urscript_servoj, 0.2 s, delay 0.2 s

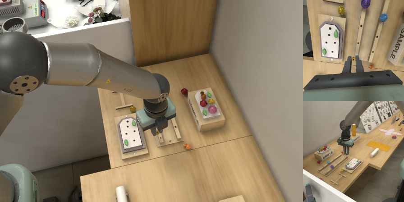R joints 85 37 10 105 -9 39 -83, 150 -500 866, 0 0 -100, 23 -97 0, 12. Torso joints 511. Camera -297 -404 1684, 56 -11 -82, -23 -97 -4
servoj([1.4919, 0.6406, 0.1783, 1.8265, -0.1632, 0.6874, -1.4511])
rq_move(227)
set_torso([0.511])

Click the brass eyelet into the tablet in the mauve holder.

servoj([1.4549, 0.5670, 0.2902, 1.9650, -0.2555, 0.6426, -1.6673])
rq_move(254)
